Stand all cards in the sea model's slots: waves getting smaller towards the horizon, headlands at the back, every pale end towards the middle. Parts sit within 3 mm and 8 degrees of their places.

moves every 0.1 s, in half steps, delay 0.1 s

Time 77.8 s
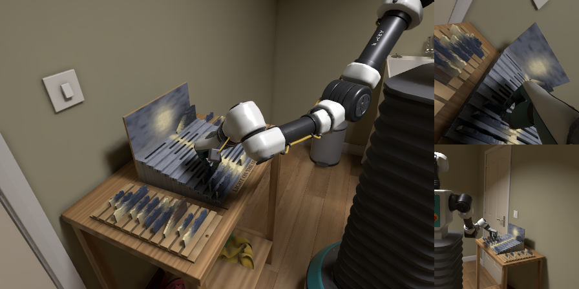C531 R490610402503598522416490554000t515539624i516554626m506545564r490542558l478541552e582569413

hold
Rt501504499i501496499
Rt499500500i500499500
Rt500498500i500502500
Rt500496500i499504500
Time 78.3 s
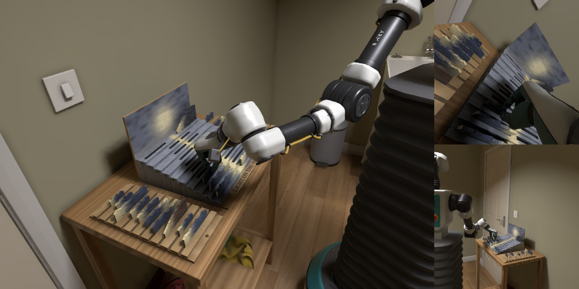C531 R490610402503598522416490554000t514538625i516555626m506545564r490542558l478541552e582569413

Rt501494499i499507499m500500502r500500502l500500501
Rt501495500m500499505r500498503l501498503
Rt501498500i500503500m500500504r500499506l500499503
Rm500499506l501498503
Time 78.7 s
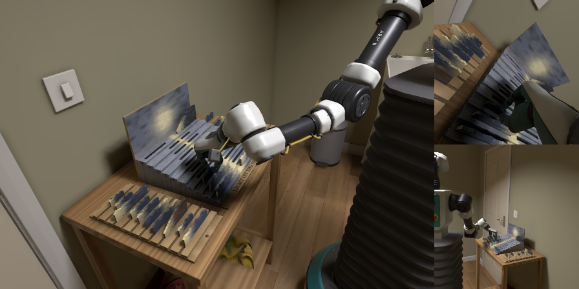C531 R490610402503598522416490554005t515533624i516560625m506545566r490541559l478541554e582569413

Rt500501500m500499505r500500504l501498503
R504494500l501499503
R504484500m500500502r500500502
R504470500m500500502
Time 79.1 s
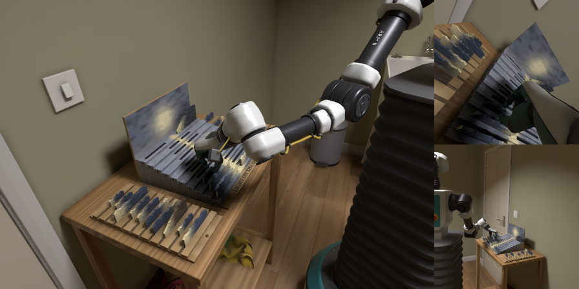C531 R490609402503598522416490554004t515533624i516561626m506543573r490540565l479539558e582569413

R504458496498502502500m500500501l500500501
R507454487496504504500
R509462485496506506500
R507478491
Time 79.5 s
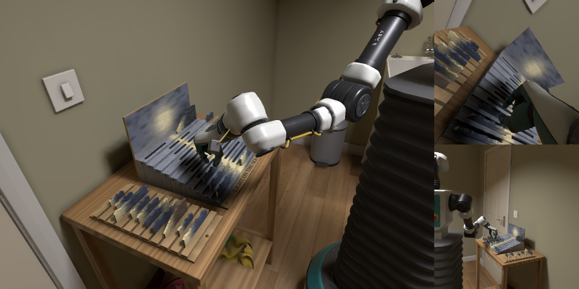C531 R490602400502598520417490555004t515533624i516561626m506543574r490540566l479539559e582569412

hold
hold
hold
B502501500
B508503500
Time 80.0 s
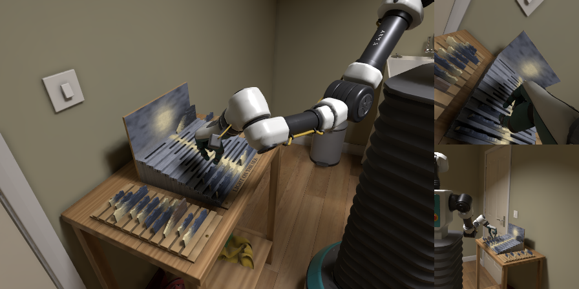C531 R491601400501598520418489557004t515533624i516561626m506543574r490540566l479539559e582568411

B516505499
B524508499
B531511499
B537513499
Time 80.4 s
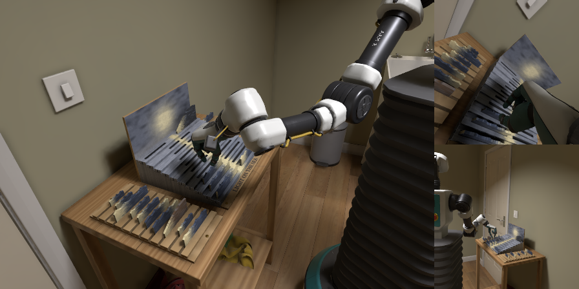C531 R487601395500598520418489557004t515533624i516561626m506543574r490540566l479539559e576568404

B542515499
R502498498 B545516498
B545516498
B545515498
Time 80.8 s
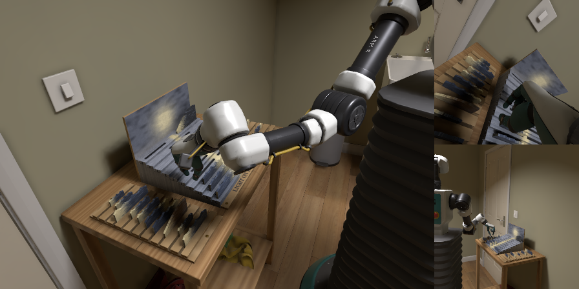C531 R475601379501598520419489557004t515533624i516561626m506543574r490540566l479539559e565568389

B542515499
B538513499
B533511499
B526509499
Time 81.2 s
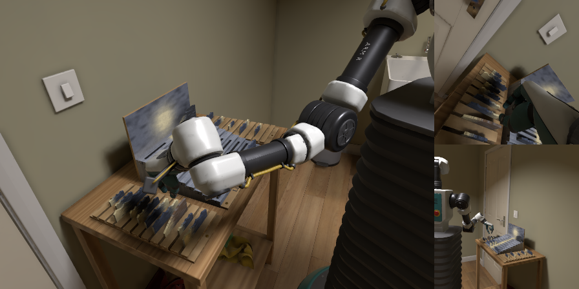C531 R464601366501598520419489557004t515533624i516561626m506543574r490540566l479539559e555569376

B518507499
B509503500
hold
hold
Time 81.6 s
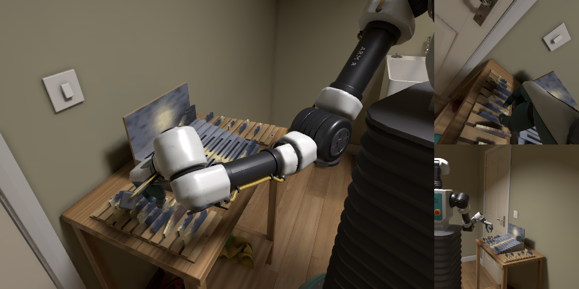C531 R460601360501598520419489557004t515533624i516561626m506543574r490540566l479539559e552569372

hold
hold
hold
hold
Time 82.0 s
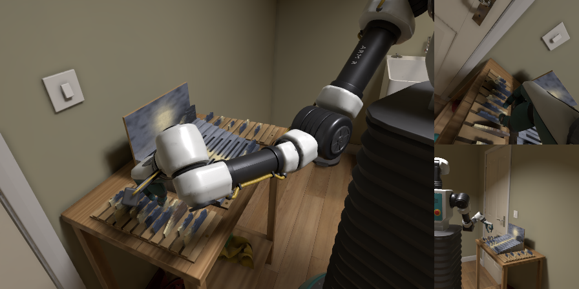C531 R460601361501598520419489557004t515533624i516561626m506543574r490540566l479539559e551568371

hold
hold
R504498502
R507512509500496500500
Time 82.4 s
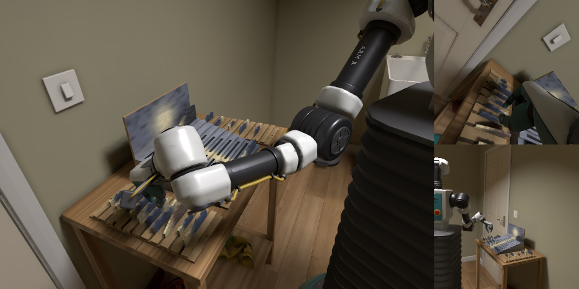C531 R460601361501598520419489557004t515533624i516561626m506543574r490540566l479539559e551569371

R510530519500492498500
R512548521500488498500
R509552517500488498500
R507544507500492500500
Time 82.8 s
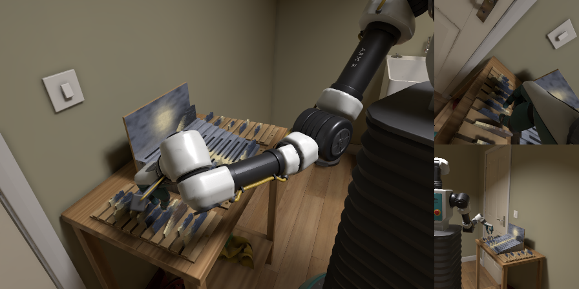C531 R461608364501598520416490553004t515533624i516561626m506543574r490540566l479539559e555573376

R502530502
R502516500
hold
hold
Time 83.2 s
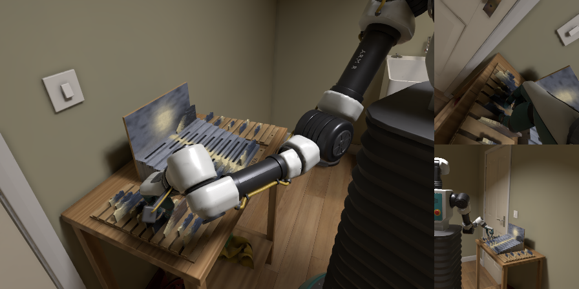C531 R461614365501598520414490551004t515533624i516561626m506543574r490540566l479539559e555573377

hold
hold
Rt500505500i500494500
hold
Rt500505500i501493500
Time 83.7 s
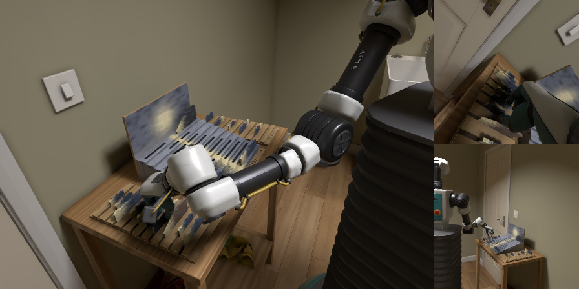C531 R461614365500598520414490551001t515535624i516559626m506543574r490540566l479539559e555573377

Rt500505500i501493499
R504492498t500503500i501495499
R504480498t500504498i501494498
R504466502t501508497i501492497m500500497r500500497l500501498
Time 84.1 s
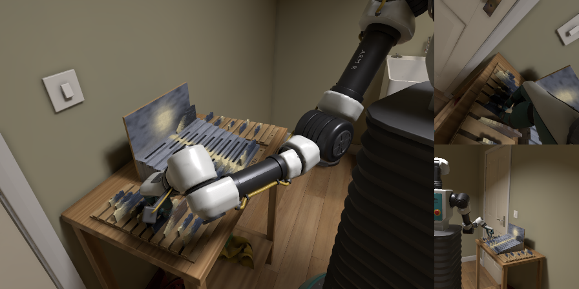C531 R461614365500598520414490551000t515537625i516554626m506543574r490540566l479539559e555573377

R513454517500500498500l501500497
R525450538500502496500t501509497i501492497m500500497r500500497l501500497
R543454563502506494500m500500497r500500497l501501498
R553462584505508494500m500500497r500500497l500500498
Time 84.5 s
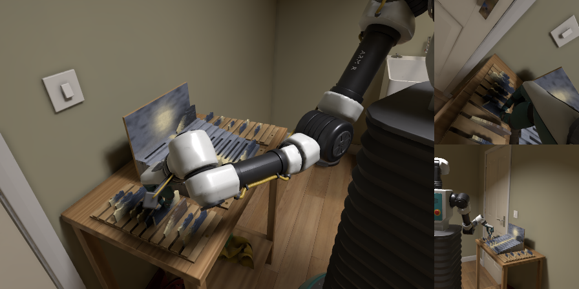C531 R464606369502598520415492551000t515538624i516553626m506543571r490540563l479539556e557576381

R560470599508508495500
R561476605510504497500t501508498m500500497r500500497l500500498
R563478609510502497500
R559480608508500497500
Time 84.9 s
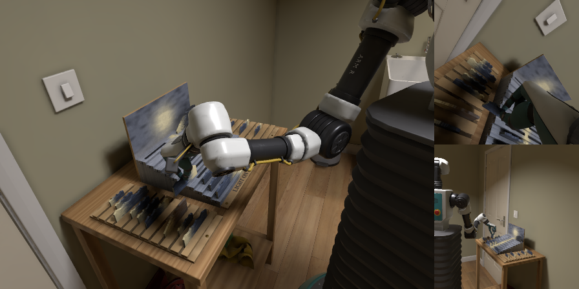C531 R476601389505597524417491554000t515538624i516553626m506543567r490540559l479539554e564582397

R552480596502494500500m500501498r500501499l500501499
R542484575500488502500
R525500542
R511516513500496500500m500500499r499501499l500501499
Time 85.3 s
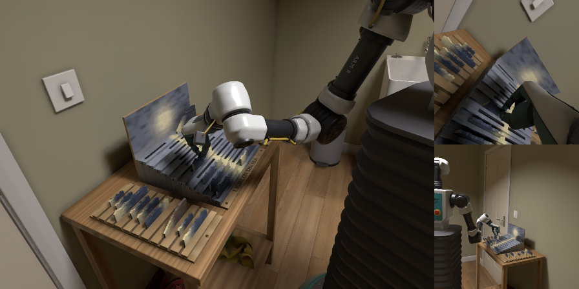C531 R485598407504597526414490550000t515538625i516553626m506544565r490541558l479540553e570583417

R502518498
hold
hold
hold
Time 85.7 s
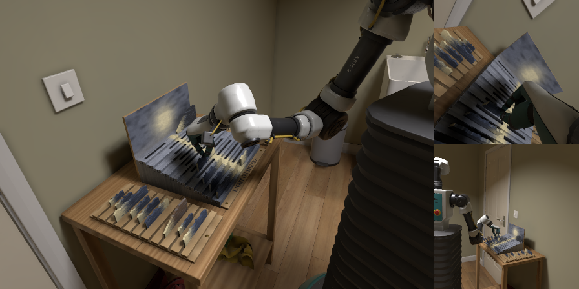C531 R485601407504597526414490549000t515538625i516553626m507544564r490542557l478541552e571584418

hold
R500506496508502497500
R499516492514502495500
R499518490512502495500
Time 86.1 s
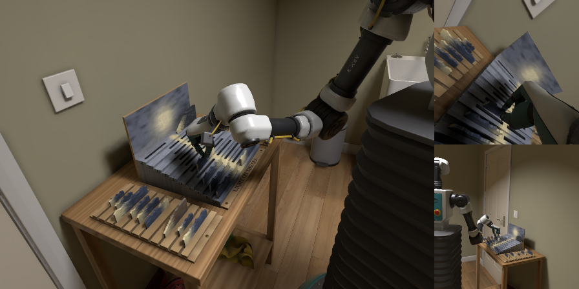C531 R485602407505596528414490550000t515538625i516553626m507544564r490542557l478541552e571584415

R500510496
R500506500
R502508502
R502510500
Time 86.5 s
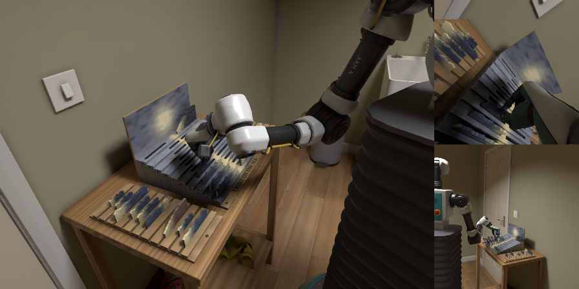C531 R485604407507595532414489550000t515538625i516553626m507544564r490542557l478541552e572585413

R502510496
R499506492498500502500
R497502490
R500500496492500505500
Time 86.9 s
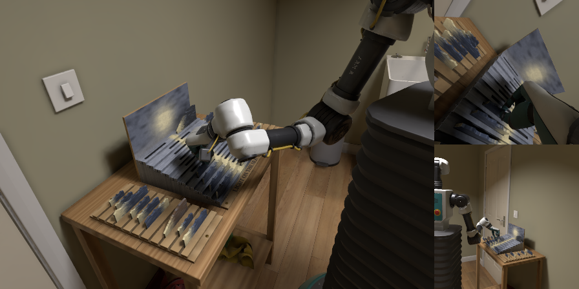C531 R485607406506595531414489550000t515538625i516553626m507544564r490542557l478541552e572585413

R502502502488500505500
R504504506487500507500
R504502506487500507500
R504500502490500505500
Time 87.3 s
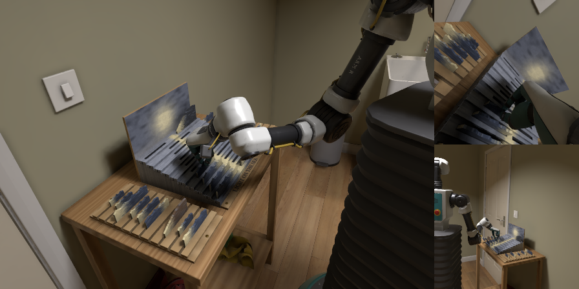C531 R485608407503597524414490551000t515538625i516553626m507544564r490542557l478541552e574585418

hold
hold
hold
Rt502509497i501493498r500501500
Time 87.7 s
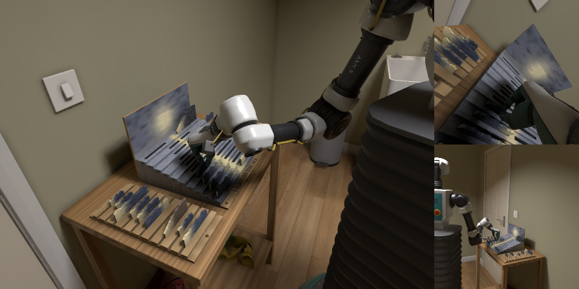C531 R485608407501598521415490551000t515538625i516553626m507544564r490542557l478541552e575584419

hold
R500498498
hold
hold
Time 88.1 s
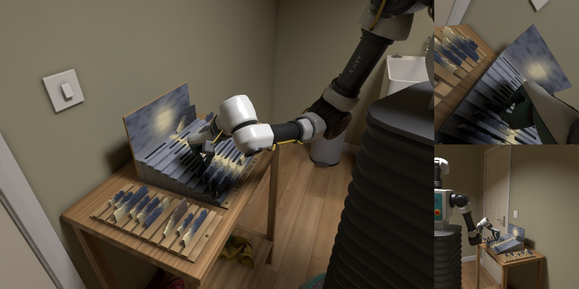C531 R485608407501598521415490551000t515539624i516554626m507544564r490542557l478541552e574584419

hold
Rt501504499i501495499
Rt500499500i500499500
Rt500498500i500502500
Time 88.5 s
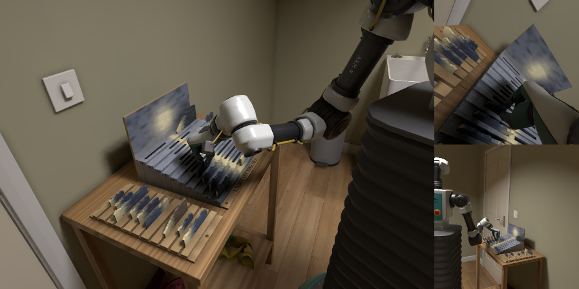C531 R485608407501598521415490551000t515538624i516555627m507544564r490542557l478541552e575584419

Rt500496500i499504500
Rt500494500i499508499m500500502r500500502l500500502
Rt500494499i499510498m500499506r500500503l501498503
Rt500498500i499506498m500499507r500500504l501498503
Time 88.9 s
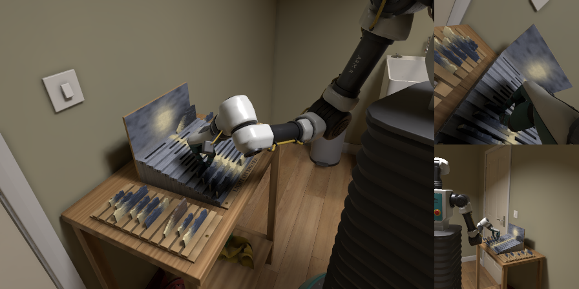C531 R485608407501598521415490551004t515532624i516559626m507544567r490542559l478541554e575584419

Ri500502500r500498506l500499502
Rm500499503r500498504l500500502
R502494498t500501500m500500502r500498503l500500502
R502486498i500499500m500500502r500500502
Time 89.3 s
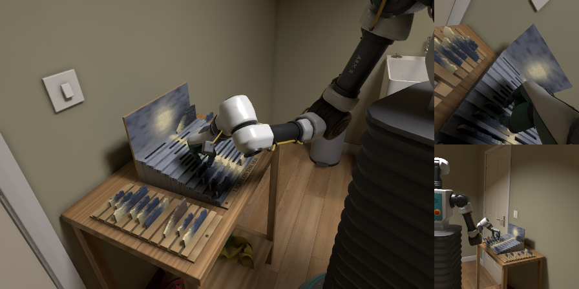C531 R485608407501598521415490551005t515532624i516562626m507543572r490540564l478540556e575584419

R502472496500502500500l500500502
R490466481498504502500m500501501
R468470452494506502500l501500502
R448486426490506505500
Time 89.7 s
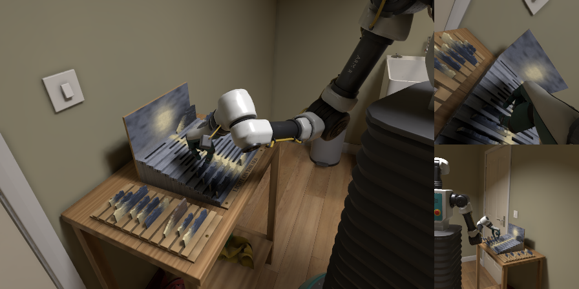C531 R483603403501598520416490553005t515532624i516561626m507544574r490540566l478539558e571584414

R432498407487502507500
R426508402485496507500
R421512396485492509500
R423518398485492509500
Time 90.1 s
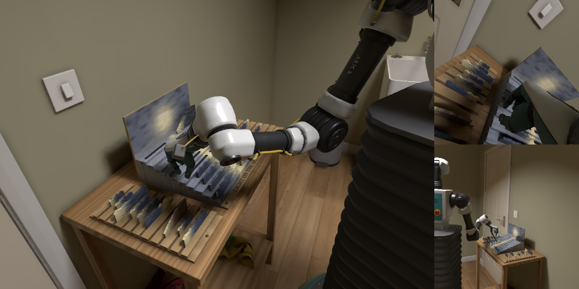C531 R470604386497599511416492554005t515532624i516561626m507544574r490540566l479539559e564582400

R426524402487494509500
R442528422491496507500
R466532453
R488536481
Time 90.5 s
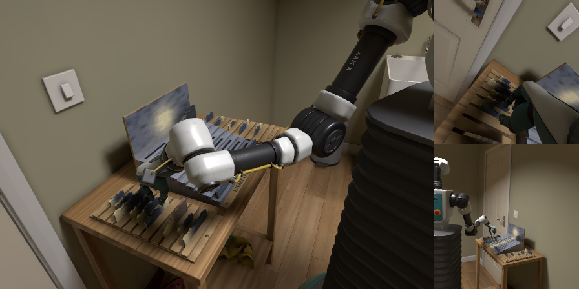C531 R456609369493600504415492551005t515532624i516561626m507544574r490540566l479539559e555576386

R500532496500502500500
R502520502
R502508500
R502500500
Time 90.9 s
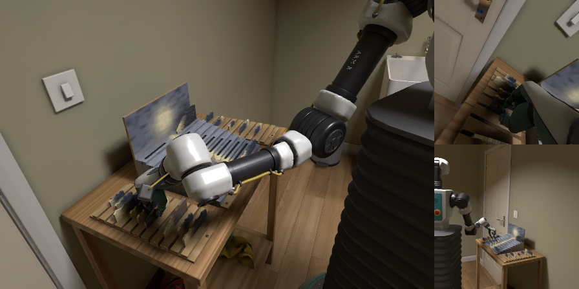C531 R455615368493600504415492552005t515532624i516561626m507544574r490540566l479539559e554575384

hold
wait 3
R504496502
hold
hold
